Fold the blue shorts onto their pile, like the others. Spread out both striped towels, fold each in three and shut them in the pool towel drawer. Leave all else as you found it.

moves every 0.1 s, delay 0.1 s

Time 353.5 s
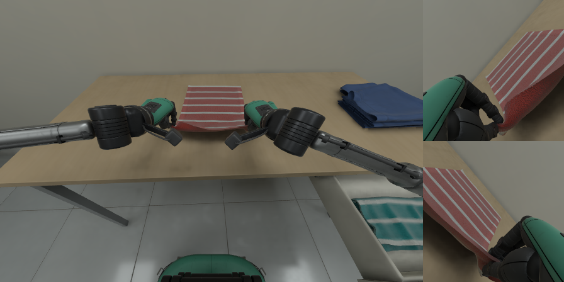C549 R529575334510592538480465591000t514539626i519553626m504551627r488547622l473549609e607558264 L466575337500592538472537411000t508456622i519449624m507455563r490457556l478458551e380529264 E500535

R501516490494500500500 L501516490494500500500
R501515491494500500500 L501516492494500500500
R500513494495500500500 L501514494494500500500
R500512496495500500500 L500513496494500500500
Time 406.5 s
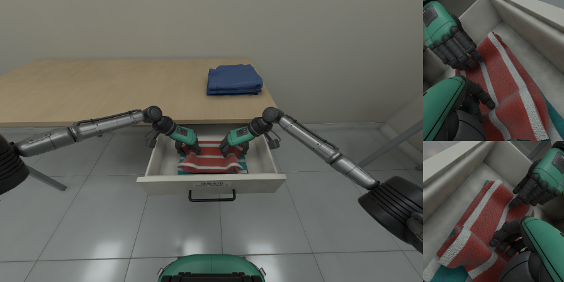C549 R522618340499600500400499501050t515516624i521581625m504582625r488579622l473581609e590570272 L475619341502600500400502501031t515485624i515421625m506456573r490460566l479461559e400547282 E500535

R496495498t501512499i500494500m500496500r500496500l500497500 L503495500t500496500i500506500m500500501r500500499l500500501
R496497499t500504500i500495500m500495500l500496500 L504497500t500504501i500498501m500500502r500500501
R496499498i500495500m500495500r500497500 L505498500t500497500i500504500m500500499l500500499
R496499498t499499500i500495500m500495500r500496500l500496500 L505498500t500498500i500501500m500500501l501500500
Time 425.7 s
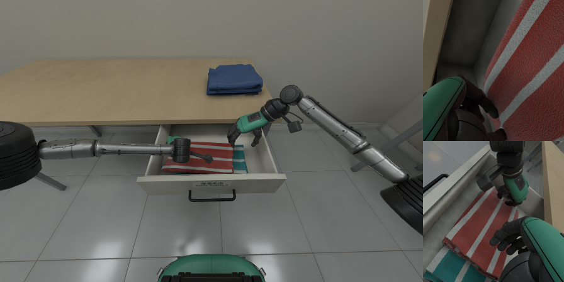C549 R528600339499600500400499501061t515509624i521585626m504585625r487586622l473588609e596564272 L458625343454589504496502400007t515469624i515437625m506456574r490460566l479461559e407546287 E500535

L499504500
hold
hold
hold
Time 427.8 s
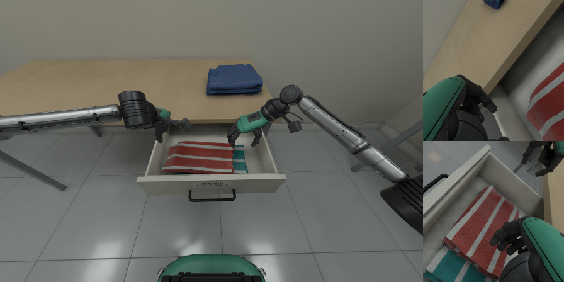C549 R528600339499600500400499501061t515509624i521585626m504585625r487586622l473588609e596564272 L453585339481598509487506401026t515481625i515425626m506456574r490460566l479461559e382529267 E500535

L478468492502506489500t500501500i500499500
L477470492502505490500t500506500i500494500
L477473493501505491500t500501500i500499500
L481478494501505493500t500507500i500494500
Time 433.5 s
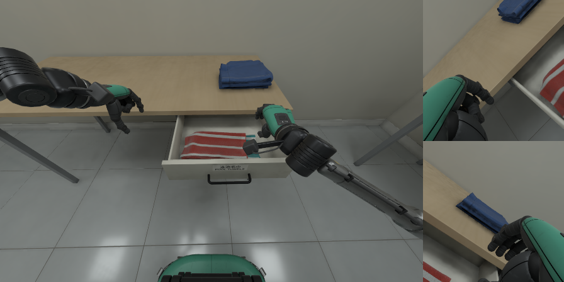C549 R538576339500582557499443582040t515519624i521574626m504574625r488575622l473577609e607572244 L440566335504599514477514404047t515495625i515411626m506456574r490460566l479461559e369528242 E500535

B469532500
B474526500
B481519501
B488512500
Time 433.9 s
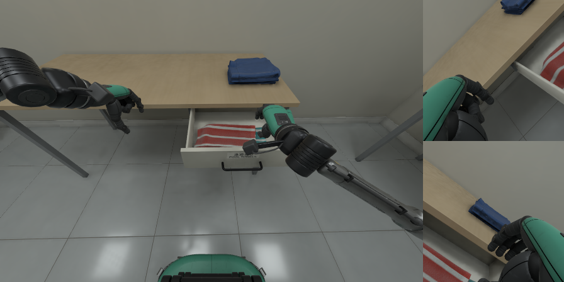C549 R539576340500582557499443582040t515519624i521574626m504574625r488575622l473577609e609572246 L440566335504599514477514404047t515495625i515411626m506456574r490460566l479461559e372528245 E500535

hold
hold
hold
hold
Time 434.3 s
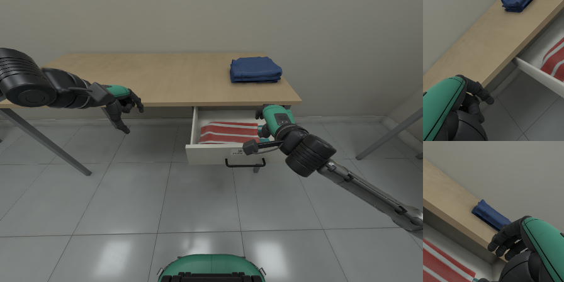C549 R538576340500582557499443582040t515519624i521574626m504574625r488575622l473577609e609572246 L440566335504599514477514404047t515495625i515411626m506456574r490460566l479461559e371528244 E500535

hold
hold
hold
hold
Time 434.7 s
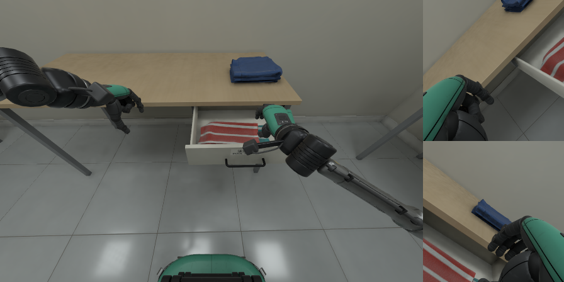C549 R538576340500582557499443582040t515519624i521574626m504574625r488575622l473577609e609572246 L440566335504599514477514404047t515495625i515411626m506456574r490460566l479461559e371528244 E500535

R500505496
R500511491
R501517487501500500500
R501520485502500500500
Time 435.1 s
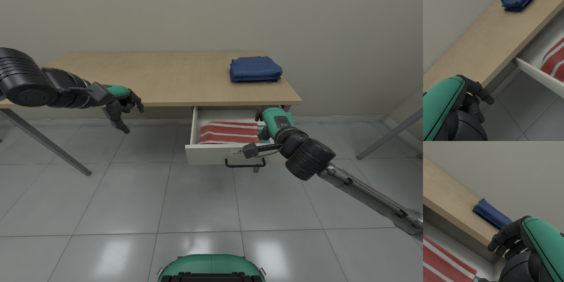C549 R538579337500582557499443582040t515519624i521574626m504574625r488575622l473577609e610572242 L440566335504599514477514404047t515495625i515411626m506456574r490460566l479461559e371528244 E500535

R501523484502500500500
R501524484502500500500
R501524485503500500500
R501523486503500500500l500499500
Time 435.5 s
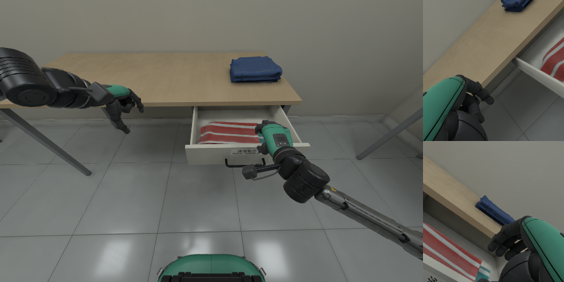C549 R539589331499580560499440580040t515519624i521574626m504574625r488575622l473577609e611572234 L440566335504599514477514404047t515495625i515411626m506456574r490460566l479461559e371528244 E500535

R500523488503500500500e502500487
R499522489504500500500r500499500
R498522489506500500500
R498522489507499501500i500499500m500499500
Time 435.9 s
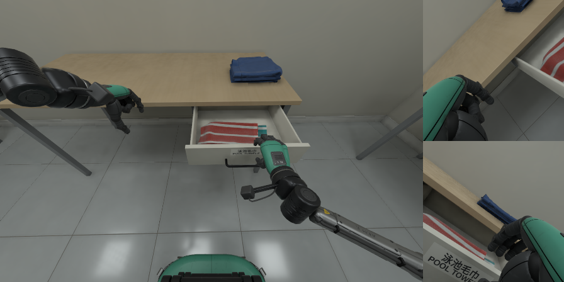C549 R539597326499577564499436577040t515519624i521574626m504574625r488575622l473577609e611573229 L440566335504599514477514404047t515495625i515411626m506456574r490460566l479461559e371528244 E500535

R497521490508499501500
R497521492508500500500t500501500l500499500
R496521493508500500500
R496520495507500500500i500499500r500499500
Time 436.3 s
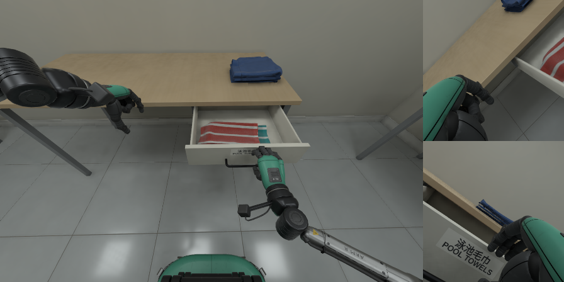C549 R537608322498568573499427568039t515520624i521573626m504574625r488574622l473576609e608578222 L440566335504599514477514404047t515495625i515411626m506456574r490460566l479461559e371528244 E500535

R496520498507500500500
R496519501508500500500l500499500
R496519503508500500500t500501500m500499500
R496518504507500501500i500499500m499500500r500499500
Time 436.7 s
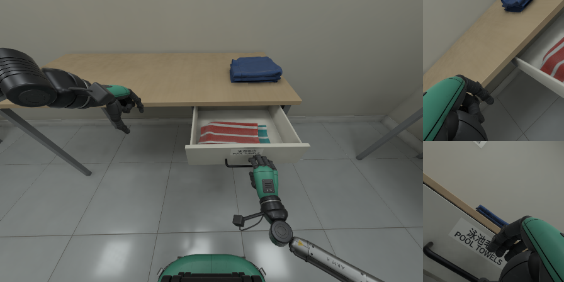C549 R535616322498560580498420560038t515520624i521572626m504573625r488573622l473575609e603583221 L440566335504599514477514404047t515495625i515411626m506456574r490460566l479461559e371528244 E500535

R496514504505500501500t500505499i500497499m500499499
R497510503504500500500t500501500i500499500m500499500
R499505501i500501500
R499502500
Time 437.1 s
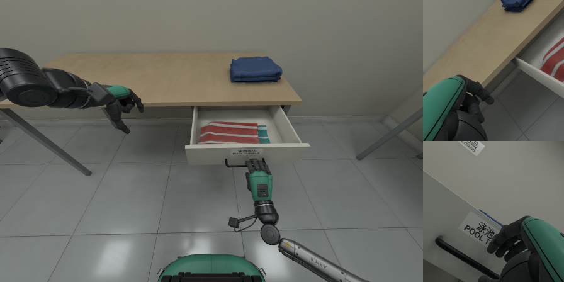C549 R534621323498554584499416554033t515523624i521570625m504572625r488573622l473575609e599586221 L440566335504599514477514404047t515495625i515411626m506456574r490460566l479461559e371528244 E500535

R500500500500500500500
hold
R500500501t500501500r500499500l500498500
R500502504t501505500i500497500m500499500
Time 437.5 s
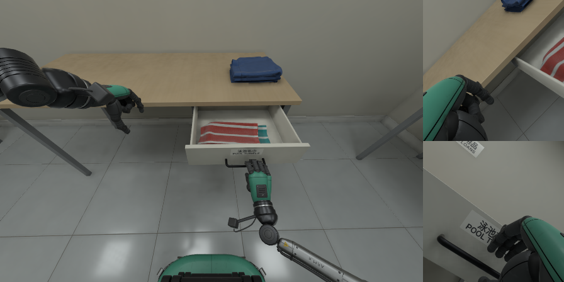C549 R534621324498553585499415553035t515522624i521572625m504572625r488572622l473575609e599586221 L440566335504599514477514404047t515495625i515411626m506456574r490460566l479461559e371528244 E500535

R500504508t500501500i500498500m500498500r500498500
R499506510t500504500i500498500e496503509
R499507511t500499500m500498500l500499500
R500506509
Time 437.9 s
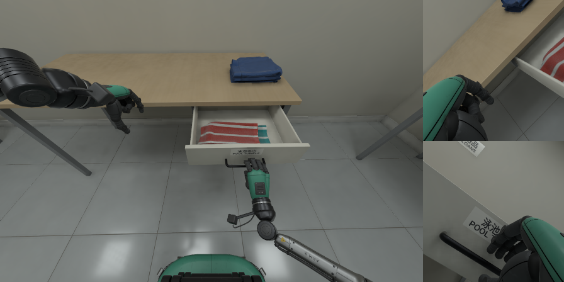C549 R534623327498553585499415553030t515525624i521570625m504570625r488571622l473573609e598587224 L440566335504599514477514404047t515495625i515411626m506456574r490460566l479461559e371528244 E500535

R500504506t500499500
R500501503
R500500501
hold
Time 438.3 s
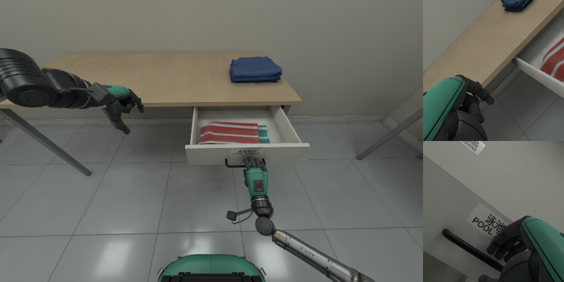C549 R534625329498553585499415553030t515524624i521570625m504569625r488570622l473573609e596588226 L440566335504599514477514404047t515495625i515411626m506456574r490460566l479461559e371528244 E500535

Rt500503500i500497500m500497500r500497500l499498500
Rt500505500i500495500m500495500r500495500l499495500
Rt500505500i500495500m500495500r500495500l500495500
Rt500505500i500495500m500495500r500495500l500495500
Rt500503499i500498499m500499499l500496500
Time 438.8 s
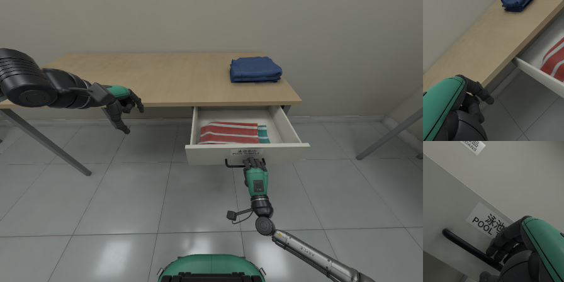C549 R534625329498553585499415553021t515529624i521565625m504564625r488565622l472568609e596588226 L440566335504599514477514404047t515495625i515411626m506456574r490460566l479461559e371528244 E500535

Rt501513496i500493498m500497499
Rt500503500i500496500m500496500r500496500l500496500
Ri500498501m500497501r500495500l500495500
Rt499493502i500504501m500496501r500495500l500495500
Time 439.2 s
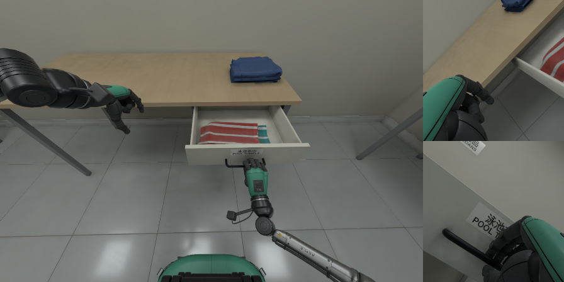C549 R534625329498553585499415553010t515535624i521560625m504560625r488560622l472562609e596588226 L440566335504599514477514404047t515495625i515411626m506456574r490460566l479461559e371528244 E500535

Rm500495500l500495500
Rm500495500r500500499l500495500
R500500500t501506499i500497499m500498499r500498499l500497500
Rt502520494i500489497m500495497r500497499
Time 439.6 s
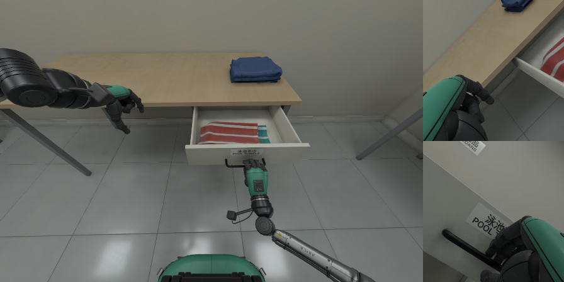C549 R534625330498553585499415553013t515532624i521562625m504557626r488559622l472556609e596588226 L440566335504599514477514404047t515495625i515411626m506456574r490460566l479461559e371528244 E500535

Rt504532486i500483494m500492495r500496498
Rt504529485i499484494m501491495r500495498
Rt503527486m501490495r501494498l501498499
Rr501495498
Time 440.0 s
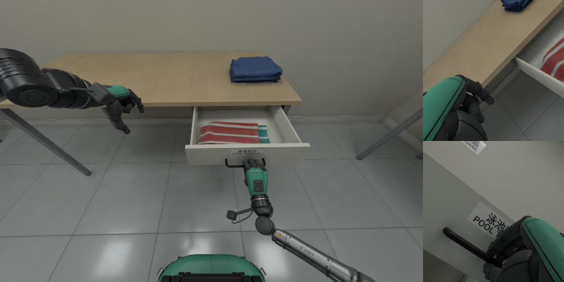C549 R534625330498553585498415553000t516541622i520556624m504555624r488558621l473556609e596588225 L440566335504599513477514404047t515495625i515411626m506456574r490460566l479461559e371528244 E500535

Rt503526487i500486494m500490496r501495498
Ri500485494
Rt503527486l500499500
Rt503528486m501490495
R500498498
R500498499
R500498500
R500498502
R500498504
R500498506
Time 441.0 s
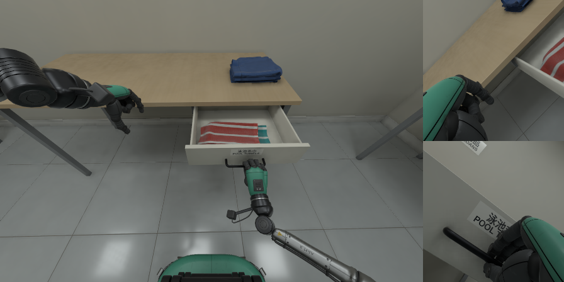C549 R534625330498553585498415553000t516542622i520554624m504553624r488557621l472556609e596589226 L440566335504599514477514404047t515495625i515411626m506456574r490460566l479461559e371528244 E500535

R500498508m501494497l500498500
R500497509t504528485l501496499
R500495511t504528485i500488495m500495498l501497499
R500495512l501498499
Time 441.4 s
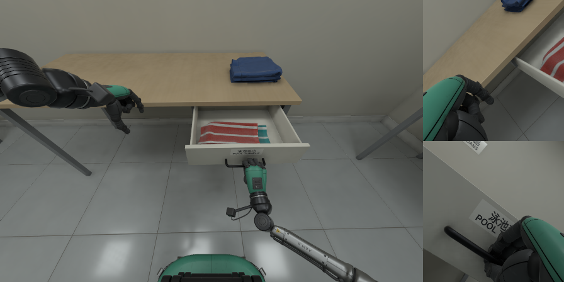C549 R534626332498554584498416554000t515543622i520551623m505548622r488553619l472556609e595589227 L440566335504599514477514404047t515495625i515411626m506456574r490460566l479461559e371528244 E500535

R500495513
R500494518
R500493521t504528485
R500493524r500501501
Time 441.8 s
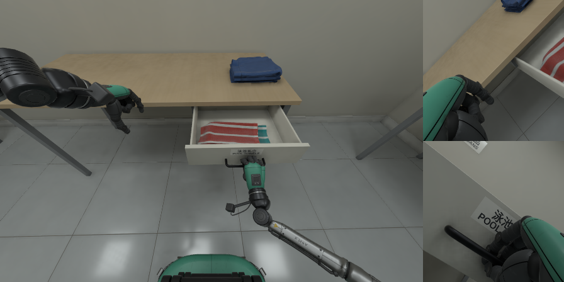C549 R533627336498553584498415553000t515543622i523549623m504545622r488553619l473554608e593590229 L440566335504599514477514404047t515495625i515411626m506456574r490460566l479461559e371528244 E500535

R500493528
R500493531
R500493532r499500500
R500493533
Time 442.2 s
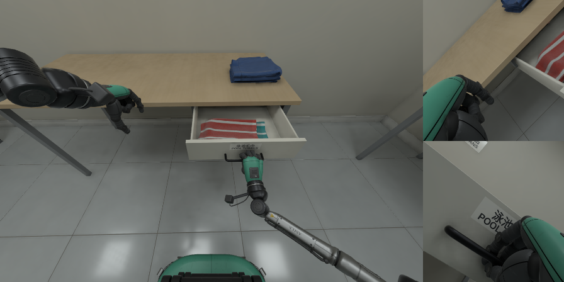C549 R533627344498553585498415553000t515543622i523549622m504545621r488553620l473554608e590592234 L439566335504599514477514404047t515495625i515411626m506456574r490460566l479461559e371528244 E500535

R499493534
R499493535
R499493535
R499493535
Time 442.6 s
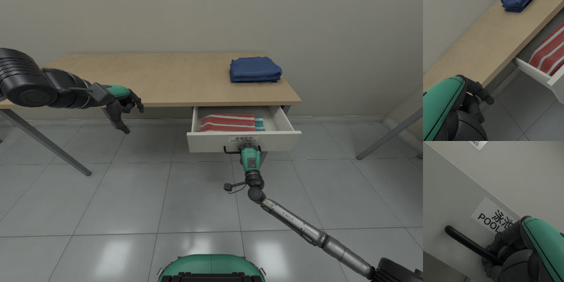C549 R533627355498553585498415553000t515543622i523548622m504545621r487552619l473554608e586593241 L439566335504599514477514404047t515495625i515411626m506456574r490460566l479461559e371528245 E500535

R499493536
R499493536
R499493535
R498493535
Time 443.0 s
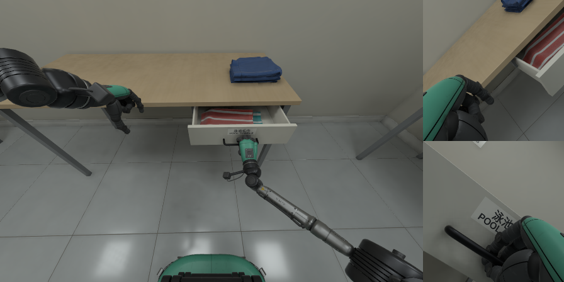C549 R533627368498553585499415553000t515543622i523548622m504545621r487552619l473554608e580592251 L439566335504599514477514404047t515495625i515411626m506456574r490460566l479461559e371528245 E500535

R498493534
R498493533
R498493531
R498494530
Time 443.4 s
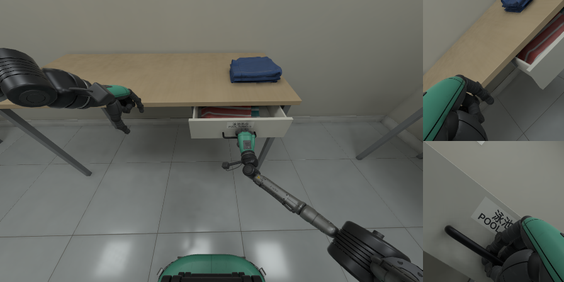C549 R533627379498553585499415553000t515543622i523548622m504545621r487552619l473554608e574590259 L439566335504599514477514404047t515495625i515411626m506456574r490460566l479461559e371528244 E500535

R498494528
R498493526
R498493524
R498494522
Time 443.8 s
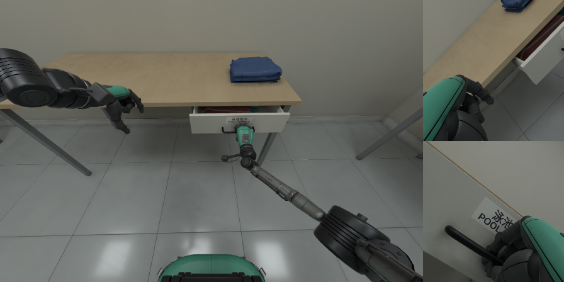C549 R533627387498553585499415553000t515544622i523548622m504545621r487552619l473554608e570588264 L439566335504599514477514404047t515495625i515411626m506456574r490460566l479461559e371528245 E500535

R498494519
R498494514
hold
hold
